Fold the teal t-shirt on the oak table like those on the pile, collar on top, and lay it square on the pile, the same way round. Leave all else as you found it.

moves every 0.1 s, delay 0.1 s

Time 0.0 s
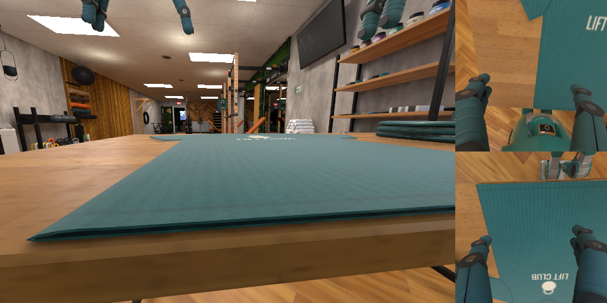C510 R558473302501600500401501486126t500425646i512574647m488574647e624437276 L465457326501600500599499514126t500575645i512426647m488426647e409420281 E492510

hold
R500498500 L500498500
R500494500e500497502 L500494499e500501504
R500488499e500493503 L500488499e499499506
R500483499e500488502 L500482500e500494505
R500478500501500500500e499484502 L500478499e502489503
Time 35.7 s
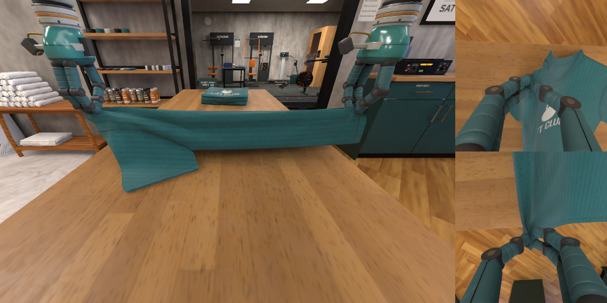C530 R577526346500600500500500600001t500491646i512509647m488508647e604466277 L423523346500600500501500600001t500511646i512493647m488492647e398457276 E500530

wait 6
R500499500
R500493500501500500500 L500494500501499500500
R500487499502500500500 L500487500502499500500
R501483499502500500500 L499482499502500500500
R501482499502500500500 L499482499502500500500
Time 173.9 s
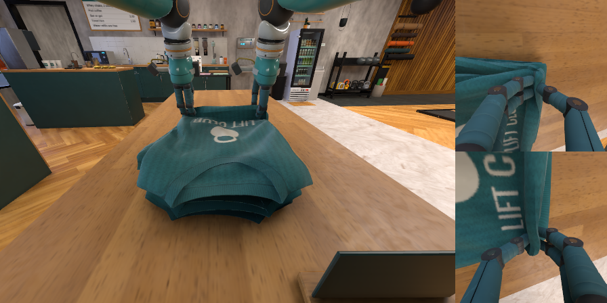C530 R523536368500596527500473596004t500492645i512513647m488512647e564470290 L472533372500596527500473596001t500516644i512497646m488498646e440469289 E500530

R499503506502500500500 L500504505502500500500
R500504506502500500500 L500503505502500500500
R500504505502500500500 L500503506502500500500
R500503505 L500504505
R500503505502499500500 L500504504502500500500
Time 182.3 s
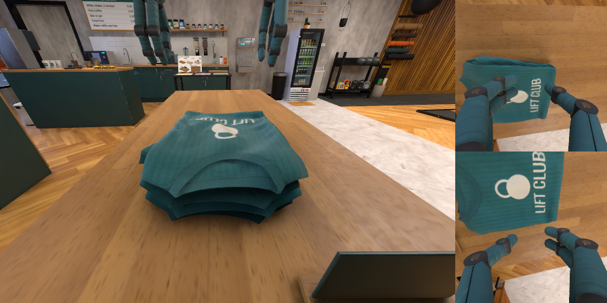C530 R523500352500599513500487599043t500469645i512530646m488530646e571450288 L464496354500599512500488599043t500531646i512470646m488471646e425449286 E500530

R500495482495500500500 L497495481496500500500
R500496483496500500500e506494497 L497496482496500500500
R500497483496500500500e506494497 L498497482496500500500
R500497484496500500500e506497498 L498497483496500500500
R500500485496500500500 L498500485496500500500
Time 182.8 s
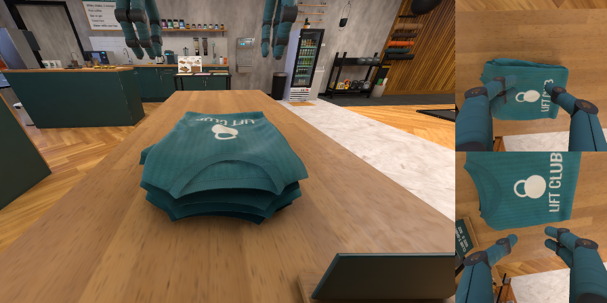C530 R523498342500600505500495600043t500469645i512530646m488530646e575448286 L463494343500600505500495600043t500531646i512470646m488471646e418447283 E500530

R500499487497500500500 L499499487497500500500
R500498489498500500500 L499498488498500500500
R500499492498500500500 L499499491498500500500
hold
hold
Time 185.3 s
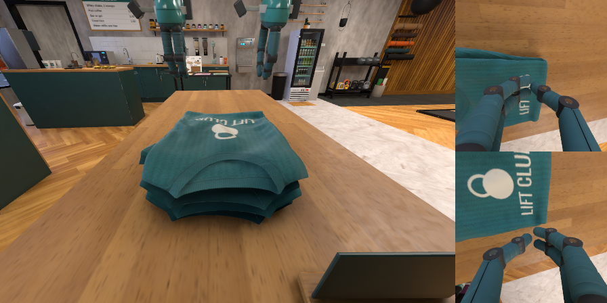C530 R524510364500598521500479598000t500494645i512511646m488511646e566456289 L472506365500598521500479598000t500506646i512493647m488493647e435454288 E500530

R499516514505500500500i500496500m500495500 L503517514505501500500t500486493i500511495m500511495
R500517513505500500500i500496500m500496500 L502517513505500500500t500479488i500516492m500516492
R501517512505500500500i500501500m500499500 L503517512506500500500t500485491i500512494m500512494
R501517510505501500500t500507497i500496498m500495498 L502518511505500500500t500492496i500507497m500507497
R499517510505500500500t500514493i500490496m500490495 L501518510504500500500t500499500i500501500m500501500
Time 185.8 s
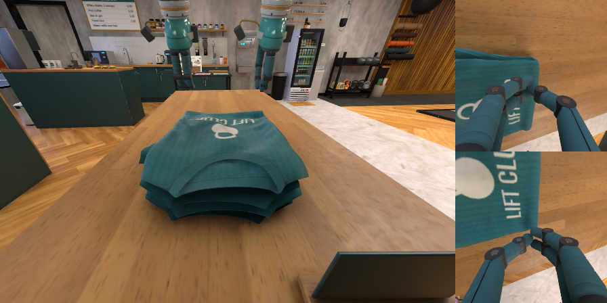C530 R524519371500595530500470595000t500495645i512507646m488506647e564460290 L473516373500595530500470595000t500501643i512497645m488497645e439460289 E500530

R499517509504500500500t500519489i500485493m500485492 L501517509504500500500t500502501i500499501m500499501
R500518508503500500500t500511494i500492497m500491496 L500518508503500500500t500501500
R501519507t500504498i500498499m500496499 L500520507502500500500
R500521506501500500500t500499500i500502500m500501500 L500521505t500499499
R500520503t500499500i500501500 L500520503501500500500i500501499
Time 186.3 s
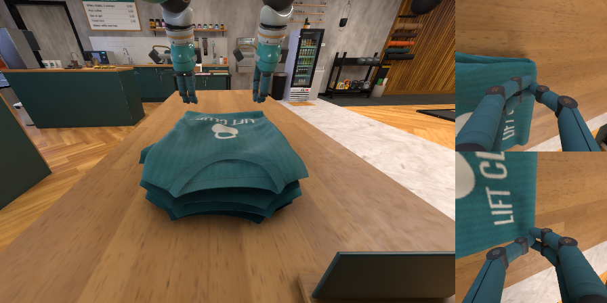C530 R524529376500594535500465594000t500498644i512505646m488505646e561466290 L474526377500594535500465594000t500504644i512495646m488495646e442466289 E500530

R500517501501500500500 L500517501502500500500
R500516500502500500500 L500517500m500501499
R500515500m500499500 L500516500501500500500
R501514500t500502500i500499500m500498500 L500514500i500501500
R500511501501500500500t500511495i500492497m500491496 L500511500t500493497i500505498m500505498
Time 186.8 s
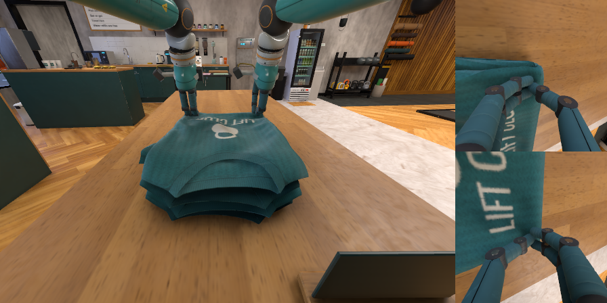C530 R524538376500593537500463593000t500497644i512506646m488506646e560472290 L474535378500593537500463593000t500504644i512495646m488495646e443472289 E500530

Rt500518490i500486494m500485493 L500506500t500486493i500511495m500511495
Rt500519489i500485493m500484492 Lt500480489i500515492m500516492
Lt500482489
Li500514493m500514493
hold
Lt500484490
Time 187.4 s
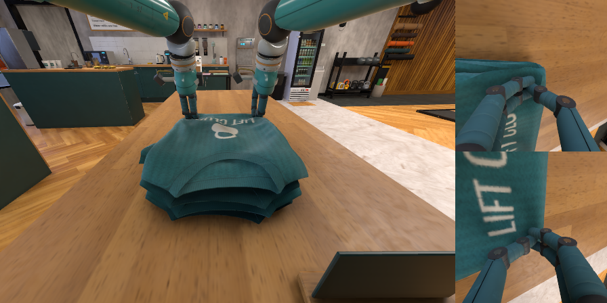C530 R524540376500593538500462593000t500501643i512504645m488503645e560474290 L474538378500593537500463593000t500500643i512498645m488497645e443473289 E500530

R500501500
R500502500 L500501500
R500503500 L500503500
R500503500
L500503500
R500502500 L500504500
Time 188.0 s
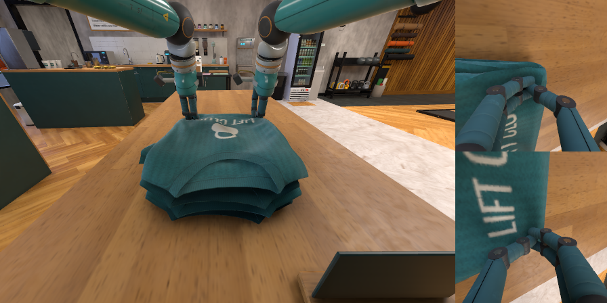C530 R524541376500593538500462593000t500502643i512504645m488503645e560474290 L474538378500593537500463593000t500500643i512498645m488498645e443474289 E500530

hold
hold
hold
R500495500 L500496501
R500488500t500504498i500497499m500496499 L500489501t500495498i500502499m500502499
R500483501t500469510i500529508m500524507 L500484501t500530510i500470508m500473507
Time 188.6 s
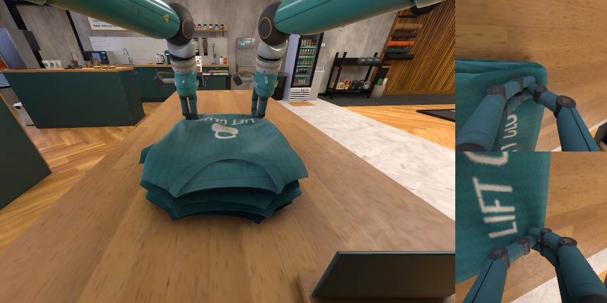C530 R524541376500593538500462593000t500502643i512503645m488503645e561474290 L474538378500593537500463593000t500500643i512498645m488498645e443473289 E500530

R500481500t500435507i500554506m500561504e500486500 L500481500501500500500t500564506i500444505m500443505
R500480499t500433503i500557503e501486500 L500480499t500569501i500442503m500435501
R500479500t500449493i500540497m500540497e501488500 L499479500t500546495
R500483500499500500500t500467488i500527493m500524493e500491501 L500482500499500500500t500522494i500474494m500475494
R500480500t500477489i500515495 L500481500499500500500t500509496i500485495
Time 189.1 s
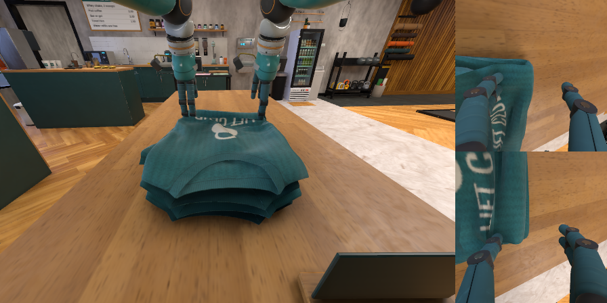C530 R524531376500593538500462593106t500436650i512559651m488560651e562468290 L474528378500593538500462593111t500566649i512441651m488436650e441468289 E500530

R500480498498500500500t500485491m500509497 L499480498498500500500
R500479495497500500500t500492495m500504499 L498478495496500500500
R500481491496500500500 L497480491496500500500
R500480489496500500500t500505503 L497481489496500500500
R500480486495500500500t500510506 L495481486496500500500
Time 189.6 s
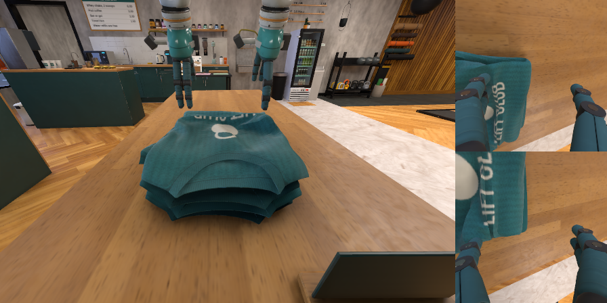C530 R524520374500594534500466594126t500413638i512573647m488574647e562462290 L473517376500594533500467594126t500575645i512426647m488426647e440462289 E500530

R500481483495500500500t500511507 L494481484495500500500
R500482482496500500500 L493482482495500500500
R500483482496500500500t500504502 L494483482495500500500
R500486482495500500500 L494485482495500500500
R500487482495500500500 L495487483495500500500
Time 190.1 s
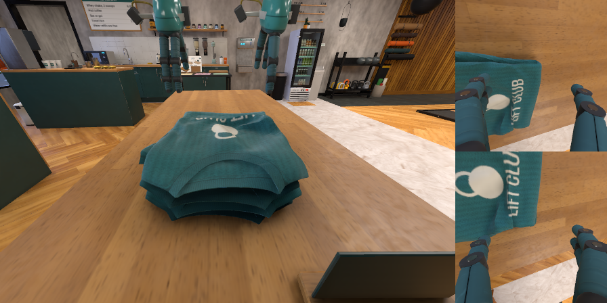C530 R524509365500596526500474596126t500424645i512574647m488574647e568456289 L470507367500597525500475597126t500576645i512426647m488426647e432455288 E500530

R500488482494500500500e506489498 L495488483495500500500
R499489482494500500500e504489498 L495489483495500500500
R499490483495500500500 L495490482494500500500
R499490483495499500500 L495489482495500500500
R500492482494500500500 L496491482495499499500
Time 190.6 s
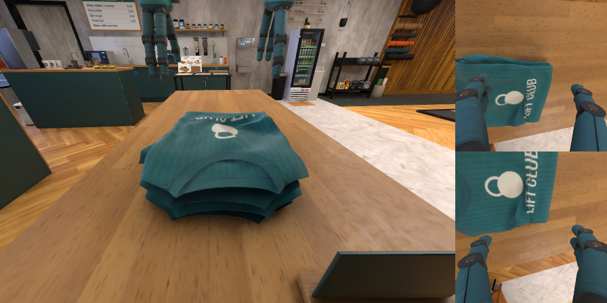C530 R524503355500599517500483599126t500425645i512574647m488574647e572450288 L467500356500599516500484599126t500576645i512426647m488426647e425450286 E500530

R499493482495500500500 L496492483495500500500
R499494483495500500500 L495493483495500500500
R499494483495500500500 L496494483495500500500
R499495484496500500500 L496495484496500500500
R499496485496500500500 L497496485496500500500e492494496
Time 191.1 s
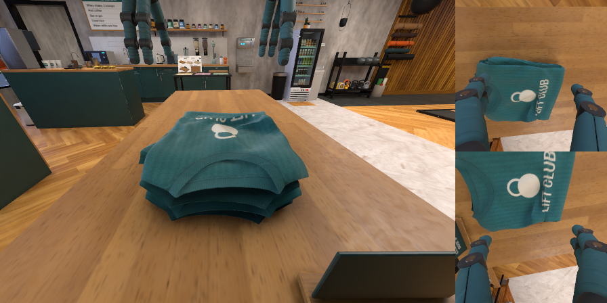C530 R524499345500600508500492600126t500425645i512574647m488574647e575448287 L464495346500600508500492600126t500576645i512426647m488426647e419447284 E500530

R499497486496500500500 L497497486496500500500
R499497487497500500500 L497497487497500500500
R499498488497500500500 L497497488497500500500
R500499490497500500500 L497498489497500500500
R500500494
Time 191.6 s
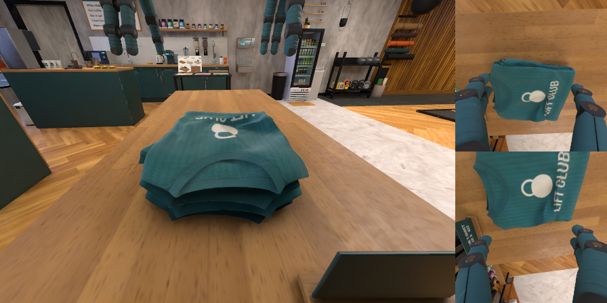C530 R523497338500600502500498600126t500425645i512574647m488574647e577447286 L463494339500600501500499600126t500576645i512426647m488426647e415445282 E500530

hold
hold
hold
R500500503t500505500i500495500m500495500
R500500506501500500500
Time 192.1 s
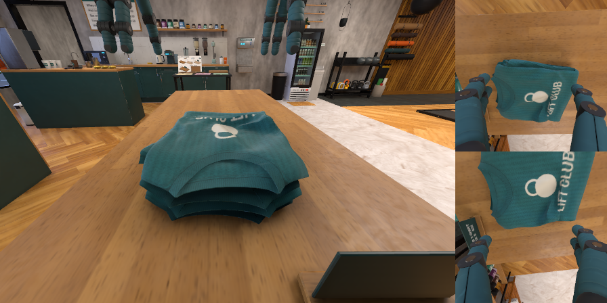C530 R523497336500600500500500600126t500425645i512574647m488574647e578447286 L462493337500600500500500600126t500576645i512426647m488426647e414445281 E500530

R500501507t500505500i500495500m500495500
R500501508502500500500t500504500i500496500m500496500
R500501509t500504500i500496500m500496500
R500501509502500500500i500496500m500496500 L500500499
R500502509502500500500t500503500i500496500m500496500
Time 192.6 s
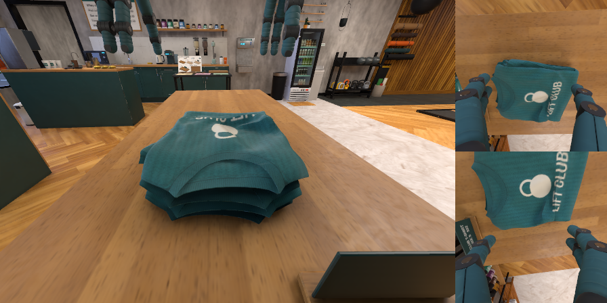C530 R523497340500600502500498600116t500433646i512566647m488566647e576448287 L462493337500600500500500600126t500576645i512426647m488426647e414445282 E500530

R500502509t500503500i500496500m500496500 L500500500
R500503510502500500500t500503500i500496500m500496500
R500503510503500500500t500503500i500496500m500496500
R500503510t500503500i500496500m500496500e496498500
R500503510502500500500t500503500i500496500m500496500e494498500
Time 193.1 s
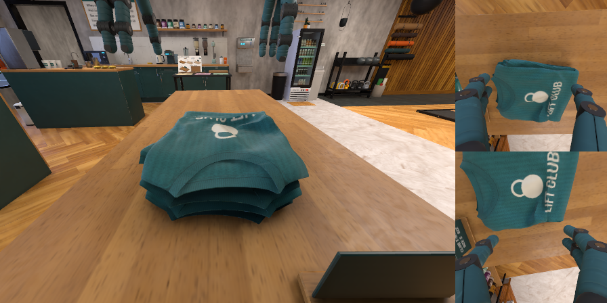C530 R523498345500600506500494600105t500437646i512560647m488560647e574449287 L462493337500600500500500600126t500576645i512426647m488426647e414445281 E500530

R500503511503500500500t500503500i500496500m500496500
R500504511t500503500i500496500m500496500
R501506511502500500500t500503500i500496500m500496500
R500506511503500500500t500503500i500496500m500496500
R500505510503500500500t500504500i500496500m500496500
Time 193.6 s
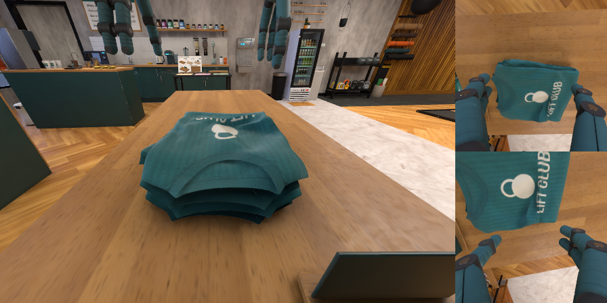C530 R523501351500600510500490600095t500442646i512554647m488554647e570450288 L462494337500600500500500600126t500576645i512426647m488426647e414445281 E500530

R500506510503500500500t500504500i500496500m500496500
R500507510503500500500t500504500i500496500m500496500
R500507510502500500500t500504500i500496500m500496500
R500507510503500500500i500495500m500496500
R501507510503500500500t500504500i500495500m500495500
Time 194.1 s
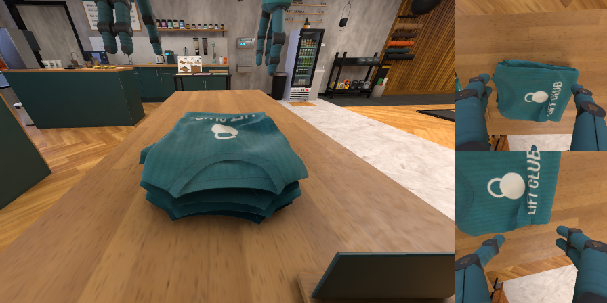C530 R523504357500599514500486599084t500447646i512548647m488548647e568452288 L462494337500600500500500600126t500576645i512426647m488426647e414445281 E500530

R501508509503500500500t500504500i500495500m500495500
R500508508503500500500t500504500i500495500m500495500
R500509507503500500500t500504500i500495500m500495500
R500509508503500500500i500495500m500495500
R500509507502500500500t500503500i500495500m500495500
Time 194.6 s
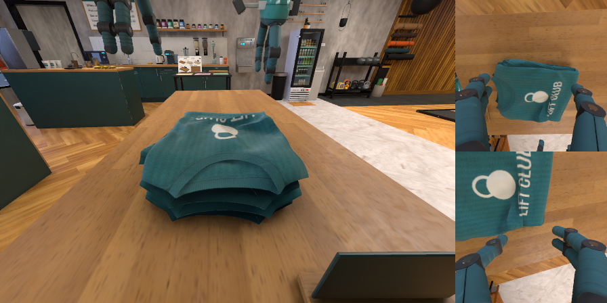C530 R523508362500598520500480598071t500453646i512541647m488542647e567455289 L462494337500600500500500600126t500576645i512426647m488426647e414445281 E500530

R499508506502500500500t500503500i500495500m500495500
R500509506503501500500t500504500i500495500m500495500
R500509506503501500500t500505500i500495500m500495500
R500509505503500500500t500505500i500495500m500495500
R500509504t500505500i500495500m500495500
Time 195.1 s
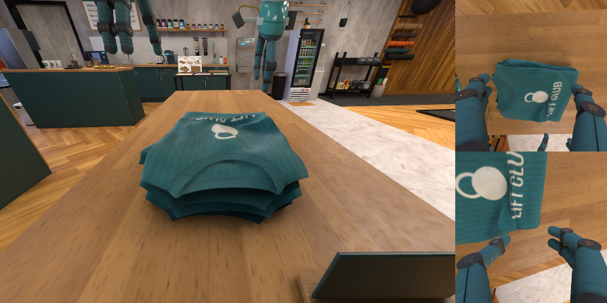C530 R523513365500597525500475597059t500458646i512534647m488535647e566458289 L462494337500600500500500600126t500576645i512426647m488426647e414445281 E500530

R500508504502500500500t500505500i500495500m500495500
R500508504502500500500t500505500i500494500m500494500
R500509503502500500500t500505500i500494500m500494500
R500510503t500505500i500494500m500494500
R500510503501500500500t500506500i500494500m500494500
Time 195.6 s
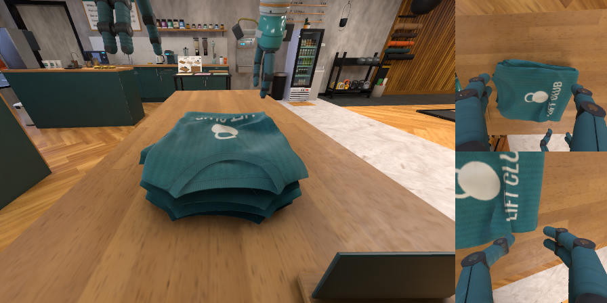C530 R523518367500596528500472596044t500465646i512527647m488527647e566460290 L462494337500600500500500600126t500576645i512426647m488426647e414445281 E500530

R500509503t500506500i500494500m500494500
R500509502501500500500t500506500i500494500m500494500
R500510502t500506500i500494500m500494500
R501510502t500506500i500494500m500494500
R501509501501500500500t500506500i500494500m500494500
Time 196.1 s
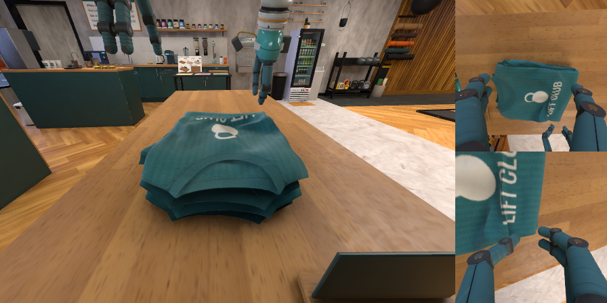C530 R523523369500596530500470596027t500474646i512518647m488519647e565463290 L462494337500600500500500600126t500576645i512426647m488426647e414445281 E500530

R500509501t500506500i500494500m500494500
R500508501t500506500i500494500m500494500e500501500
R500507501t500506500i500494500m500494500
R499506501501500500500t500506500i500494500m500494500
Rt500506500i500494500m500494500
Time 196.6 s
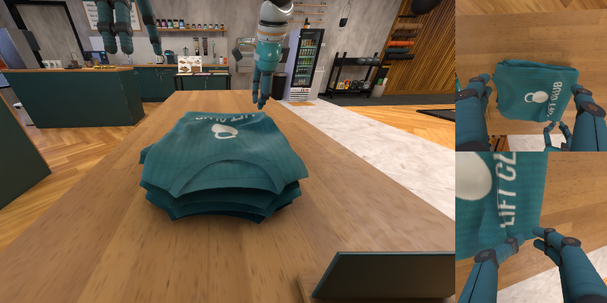C530 R523528369500595530500470595010t500483646i512510647m488510647e565465290 L462494337500600500500500600126t500576645i512426647m488426647e414445281 E500530

Rt500506499
Rt500506499
Rt500506500
R500501500
R500503500t500502499i500498499m500497499
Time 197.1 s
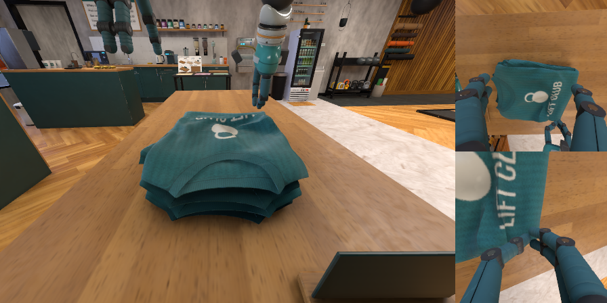C530 R523529369500595531500469595000t500492645i512504647m488504647e565466290 L462493337500600500500500600126t500576645i512426647m488426647e414445281 E500530

R500506500t500505497i500495497m500495497
R500508500t500509495i500492496m500492496
R500510500t500517491i500486493m500487493
R500511500t500510495i500492496m500492496
R500511500t500503499i500498499m500497499
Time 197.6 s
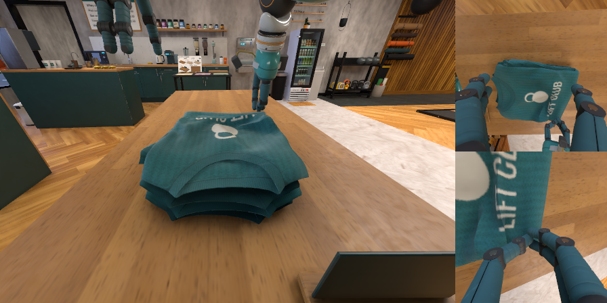C530 R523532369500595531500469595000t500496644i512502646m488502646e565467290 L462494337500600500500500600126t500576645i512426647m488426647e414445281 E500530

R500511500i500495499m500495499
R500512500t500511494i500488495m500489495
R500512501t500519489i500482491m500482491
R500510501
R500508500
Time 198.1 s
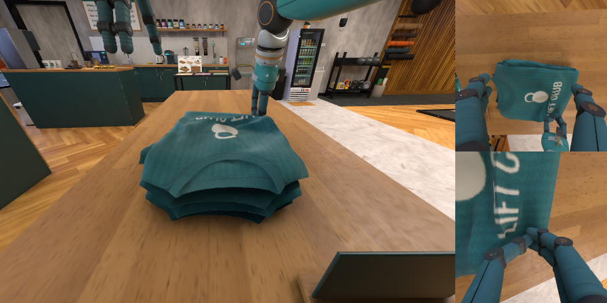C530 R523539369500595531500469595000t500496644i512500646m488500646e564471290 L462494337500600500500500600126t500576645i512426647m488426647e414445281 E500530

R500507500
R500505500
hold
hold
hold
R500502501t500516490
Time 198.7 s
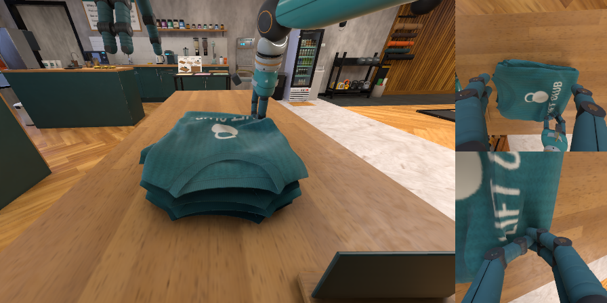C530 R523541370500595531500469595000t500497643i512499645m488499645e564473290 L462494337500600500500500600126t500576645i512426647m488426647e414445282 E500530

R500501502
R500501503501500500500
R500501504
R501501504
R500501505501500500500
